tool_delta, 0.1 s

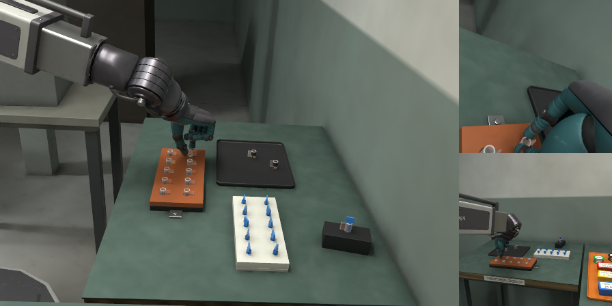R -57 453 879, 5 99 9, 63 -10 77, 0, tips 22 36 123, 22 59 122, 6 29 74, -8 26 66, -19 29 67. Base. Camera 495, 3 46 89, 100 -7 0

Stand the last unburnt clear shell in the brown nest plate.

R497502503508508501500t501507498i500495499m500500500r499500502l502500498 B500500500
